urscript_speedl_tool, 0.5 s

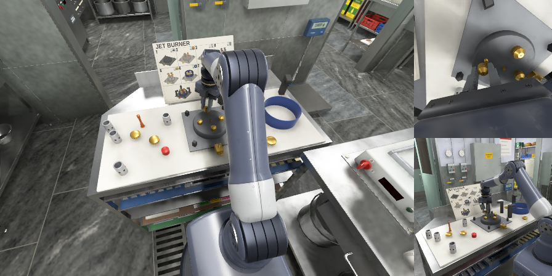R -4 557 617, -10 99 -12, 83 1 -56, 24. Base. Head -14 52. Camera 647, 0 79 61, 100 0 0

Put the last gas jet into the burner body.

speedl(in_tool([0.006, 0.017, 0.008, 0.00, 0.00, -0.01]), a=5)
rq_move(255)
set_base([0.000, 0.000, 0.000])
set_head([0.00, 0.00])
